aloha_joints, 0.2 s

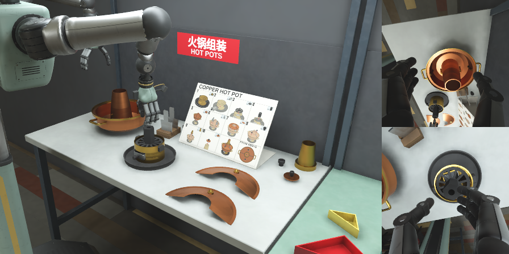R joints 104 44 -120 118 -59 -1 -106, 460 -181 191, 4 12 -99, -3 -99 -13, 46, tips 0 -32 145, 23 31 146, 0 32 146, -23 31 146. L joints 127 55 -126 114 -76 16 -33, 478 320 317, 1 -1 -100, 100 4 1, 115, tips 0 68 145, 23 -65 147, 0 -65 147, -23 -65 147. Torso joints 847. Base. Camera -246 -1364 748, 57 71 -40, 78 -62 1
[2.208, 0.960, -2.201, 1.998, -1.334, 0.277, -0.568, 0.91, 0.000, 0.068, 0.145, 0.023, -0.065, 0.147, 0.000, -0.065, 0.147, -0.023, -0.065, 0.147, 1.809, 0.767, -2.101, 2.068, -1.038, -0.021, -1.857, 0.37, 0.000, -0.032, 0.145, 0.023, 0.031, 0.146, 0.000, 0.032, 0.146, -0.023, 0.031, 0.146, 0.847, 0.000, 0.000, 0.000]

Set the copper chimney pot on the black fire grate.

[2.162, 0.920, -2.199, 1.940, -1.305, 0.268, -0.493, 0.77, 0.000, 0.059, 0.145, 0.023, -0.055, 0.147, 0.000, -0.054, 0.147, -0.023, -0.054, 0.147, 1.782, 0.719, -2.060, 2.071, -1.059, -0.040, -1.520, 0.30, 0.000, -0.027, 0.145, 0.023, 0.026, 0.146, 0.000, 0.027, 0.146, -0.023, 0.027, 0.146, 0.848, 0.000, 0.000, 0.000]
